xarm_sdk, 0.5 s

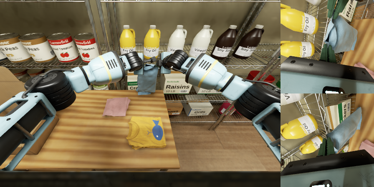R 722 -111 1093, 79 26 -55, -57 0 -82, 3. L 719 -14 1089, 80 -23 -55, -57 1 -82, 2. Base. Head 0 44. Camera 106 0 1439, 72 0 -69, 0 -100 0
right.set_servo_cartesian([722.4, -111.0, 1093.0, -123.8, 8.7, -77.4])
right.set_gripper_position(24)
left.set_servo_cartesian([719.1, -13.9, 1088.7, -123.9, -7.0, -101.2])
left.set_gripper_position(19)
base.move(0.0, 0.0, 0.0)
head.move(0.1, 44.0)

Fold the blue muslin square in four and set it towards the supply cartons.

right.set_servo_cartesian([678.5, -111.2, 1068.0, -129.7, 10.0, -78.5])
right.set_gripper_position(0)
left.set_servo_cartesian([675.9, -12.8, 1064.0, -129.7, -8.2, -100.3])
left.set_gripper_position(0)
base.move(-0.1, 0.2, 0.0)
head.move(0.1, 43.9)
